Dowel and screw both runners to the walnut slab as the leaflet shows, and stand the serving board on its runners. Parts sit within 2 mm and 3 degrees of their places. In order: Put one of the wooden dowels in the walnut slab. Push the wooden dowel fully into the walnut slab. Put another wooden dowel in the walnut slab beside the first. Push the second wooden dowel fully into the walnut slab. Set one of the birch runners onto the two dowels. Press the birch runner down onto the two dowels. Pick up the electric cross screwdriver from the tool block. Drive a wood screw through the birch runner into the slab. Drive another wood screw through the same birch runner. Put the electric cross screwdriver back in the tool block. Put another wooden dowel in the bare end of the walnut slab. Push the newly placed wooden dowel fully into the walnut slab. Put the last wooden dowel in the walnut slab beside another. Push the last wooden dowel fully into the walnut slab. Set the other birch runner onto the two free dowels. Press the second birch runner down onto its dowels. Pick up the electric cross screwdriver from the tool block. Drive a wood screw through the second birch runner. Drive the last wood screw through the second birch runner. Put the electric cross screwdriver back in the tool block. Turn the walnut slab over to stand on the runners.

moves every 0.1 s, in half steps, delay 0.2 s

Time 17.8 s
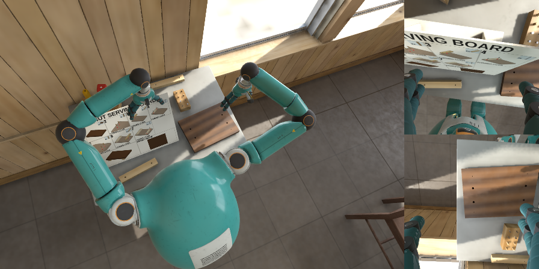C567 R564773407500600500412500452126t500425646i512574647m488574647e624738369 L460766388500600499587501549126t500575645i512426647m488426647e406719338

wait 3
R496502499500498500500
R494504500498498501500
R492504500498498501500
R490506499498496501500e497508510
R488506498498494501500e496512513
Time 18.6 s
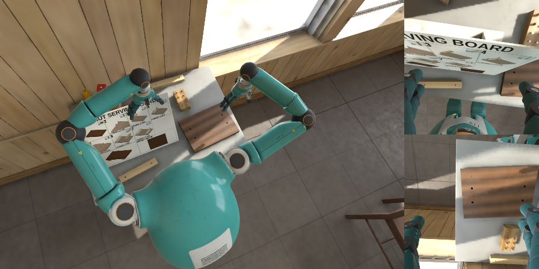C567 R564774407499600500412499452126t500425646i512574647m488574647e623738369 L460766388500600499587501549126t500575645i512426647m488426647e406719338

R488506498498494501500e496512513
R484508497498494501500e494506513
R482508497498492501500e492504514
R482508497498492501500e491506516
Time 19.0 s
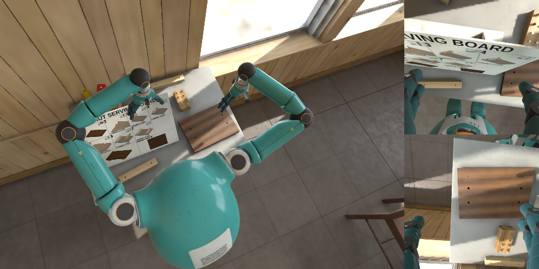C567 R561775407498600497415497448126t500425646i512574647m488574647e622740372 L460766388500600499587501549126t500575645i512426647m488426647e406719338

R480508498498492501500e490508518
R478508497496490501500e488504519
R476506497496490501500e485502521
R476504497498490499500e486500519
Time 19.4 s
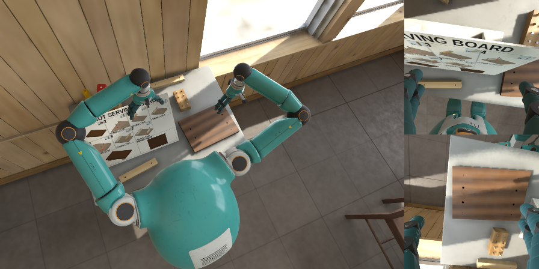C567 R557777406498600496418496444126t500425646i512574647m488574647e621741375 L460766388500600499587501549126t500575645i512426647m488426647e406719338

R478504496499488498500e483498520
R478504496497488497500e483496520
R478500496499490498500e482492518
R480500496499490498500
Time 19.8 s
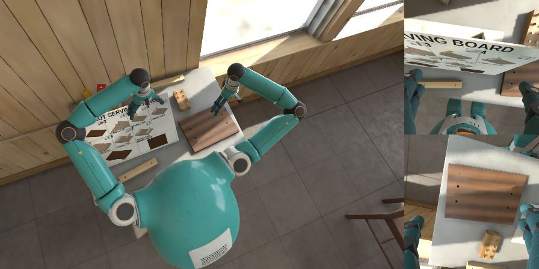C567 R552778405499600493423495437126t500425646i512574647m488574647e617741380 L460766388500600499587501549126t500575645i512426647m488426647e406719338

R482498497499490496500
R484496497502492494500
R486494498502494494500
R488492498502494494500
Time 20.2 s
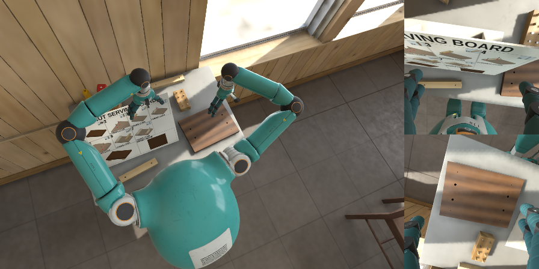C567 R548778405503600492428496431126t500425646i512574647m488574647e613739383 L460766388500600499587501549126t500575645i512426647m488426647e406719338

R492490500502494492500e482476503
R496488501502496492500e484470497
R500486500504498493500e490470493
R504482501504500493500e491468489
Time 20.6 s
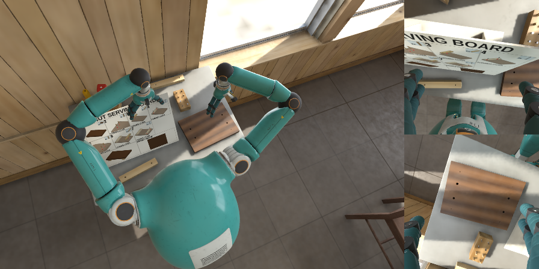C567 R545776404508599494431501427126t500425646i512574647m488574647e609734385 L460766388500600499587501549126t500575645i512426647m488426647e406719338

R506476502506500494500e493462483
R510480501506502494500e495468482
R513482500504504493500e498474480
R515480500504506495500e500476479
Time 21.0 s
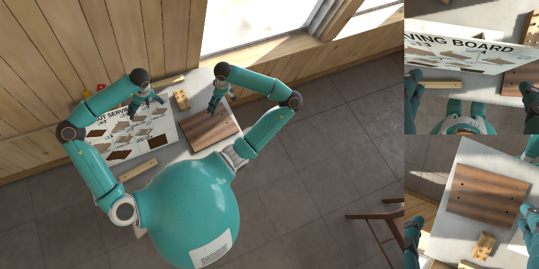C567 R545773405513599497432507427126t500425646i512574647m488574647e607728383 L460766388500600499587501549126t500575645i512426647m488426647e406719338

R518480501505508497500e504476474
R521480500505508497500e507478471
R521480498504508499500e509482469
R521480498504510501500e512484468
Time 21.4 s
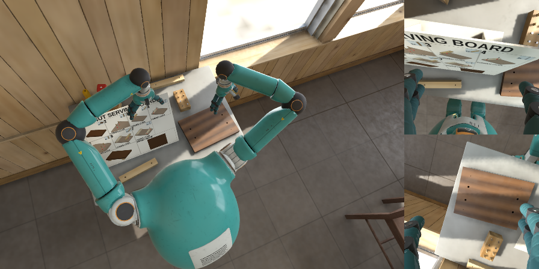C567 R549769405517599500430512430126t500425646i512574647m488574647e608722378 L460766388500600499587501549126t500575645i512426647m488426647e406719338

R523482499504510501500e512486468
R526484497501510502500e512492468
R525486495501510502500
R525488495503510505500
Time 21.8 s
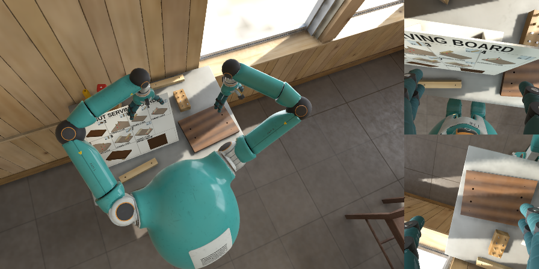C567 R554764404516599502424513436126t500425646i512574647m488574647e610719371 L460766388500600499587501549126t500575645i512426647m488426647e406719338

R523490494503510505500e518502470
R523490494500510506500e516506476
R521492494500510506500e516508476
R521494494500508506500e516508476
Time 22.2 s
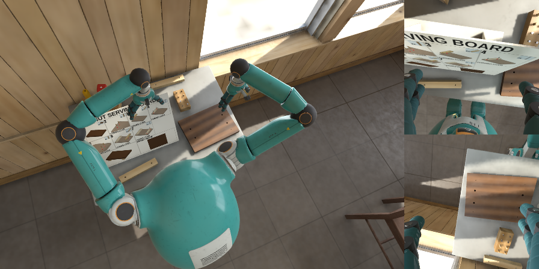C567 R559762403512599502419511442126t500425646i512574647m488574647e614719364 L460766388500600499587501549126t500575645i512426647m488426647e406719338

R519496493500508506500e515510477
R516496495500508506500e512510481
R512498493498506506500e512510483
R512500495498504506500e511510485
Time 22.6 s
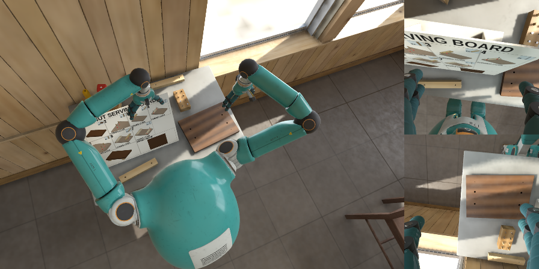C567 R563760402508600501415507447126t500425646i512574647m488574647e617720358 L460766388500600499587501549126t500575645i512426647m488426647e406719338

R512500495500504506500e510510486
R509500497501504504500e510508488
R507500496499504504500e507506492
Re504506495
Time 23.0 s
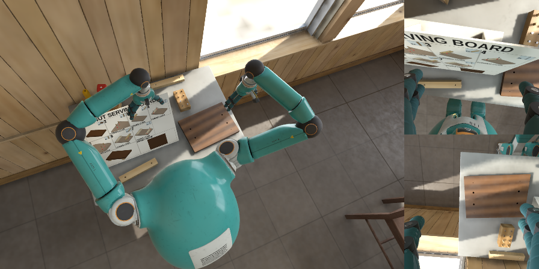C567 R566760401502600501413502451126t500425646i512574647m488574647e620723355 L460766388500600499587501549126t500575645i512426647m488426647e406719338

R502500499499502502500
hold
hold
hold
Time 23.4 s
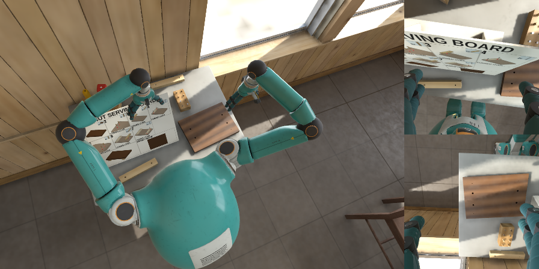C567 R567760400500600500412500453126t500425646i512574647m488574647e621724353 L460766388500600499587501549126t500575645i512426647m488426647e406719338

L500488500
L500474500
L500470500
L500476500
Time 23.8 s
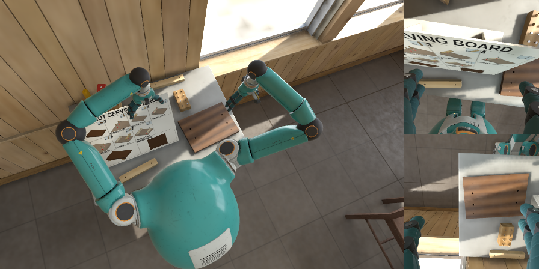C567 R567760400500600500412500453126t500425646i512574647m488574647e621724353 L460764388500600500587500549126t500575645i512426647m488426647e407719338

L500486500
hold
hold
L500500500
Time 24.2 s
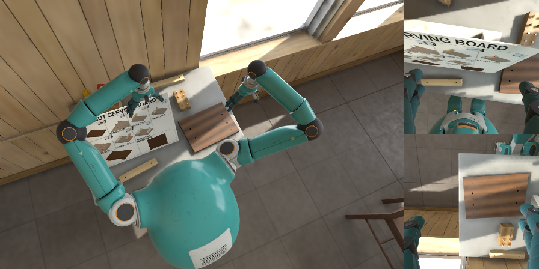C567 R567760400500600500412500453126t500425646i512574647m488574647e621724353 L460760388500600499587501549126t500575645i512426647m488426647e408717338

B501501499
B508505491
R500500500 B520512478
B530518467
B532520464
B525516472
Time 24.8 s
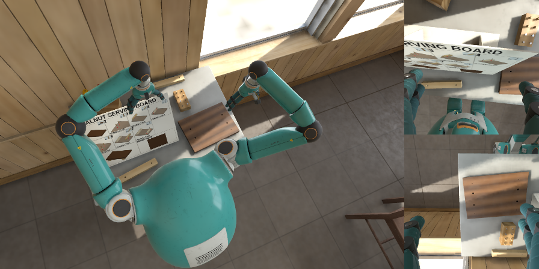C567 R567760400500600500410500457126t500425646i512574647m488574647e619724352 L460760393499600500589501545126t500575645i512426647m488426647e405717343

B512508486
L509496494
hold
hold
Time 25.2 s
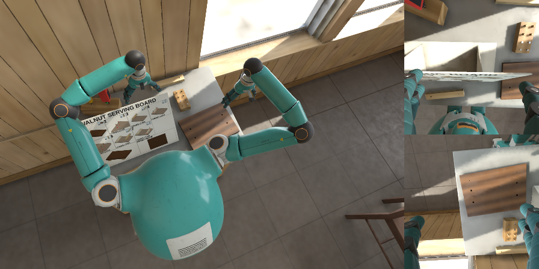C567 R564760402501600500407500463126t500425646i512574647m488574647e612724349 L456760403500600499592501538126t500575645i512426647m488426647e399717358

hold
hold
hold
hold
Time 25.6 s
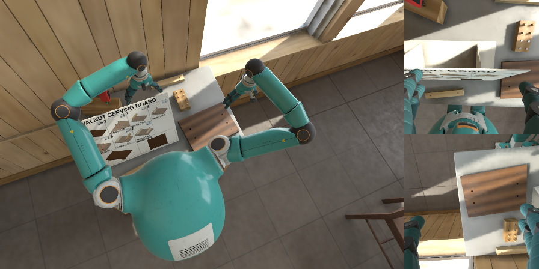C567 R564760402500600500407500463126t500425646i512574647m488574647e613724349 L457760402500600499592501539126t500575645i512426647m488426647e400717357

R484512511t500507500i500493500m500493500 L483500485t500492500i500508500m500508500
R467526524t500512500i500488500m500488500 L463502469t500488500i500512500m500512500
R449538535t500511500i500489500m500489500 L444502451t500489500i500511500m500511500
R437548543t500509499i500490499m500490499 L432502437t500491500i500511500m500511500
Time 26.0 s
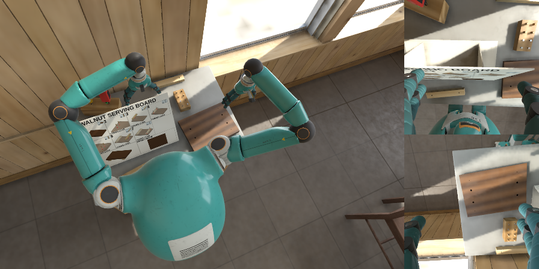C567 R562762403500600500407500463123t500429646i512569647m488569647e613724350 L455760399500600500592501539123t500571646i512431647m488431647e398717356

R430554548500498500500t500507500i500489500m500489500 L425502431t500493500i500511500m500511500
R428554550t500506500i500489500m500489500 L421504431t500494500i500511500m500511500e426506427
R428554550t500506500i500488500m500488500 L421504431t500494500i500511500m500511500e431506420
R428556550t500507500i500489500m500489500 L424502429t500494500i500511500m500511500
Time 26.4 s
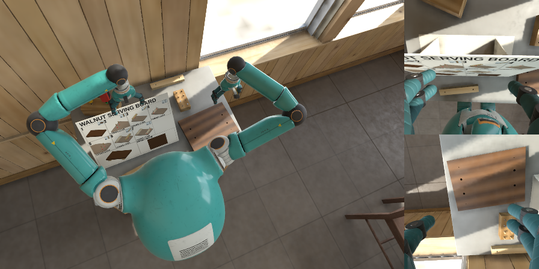C567 R548773413500600499407500462097t500441646i512555647m488555647e610729369 L440761386500600500592500539096t500559646i512445647m488445647e382718345

R428556550t500507500i500489500m500489500 L422502429t500493500i500511500m500511500
R426556549t500508500i500488500m500488500 L422502429t500492500i500511500m500511500
R428556550502498498500t500509500i500488500m500488500e435560575 L422502429t500491500i500512500m500512500
R428554550t500509500i500488500m500488500e436550561 L424502429t500491500i500512500m500512500
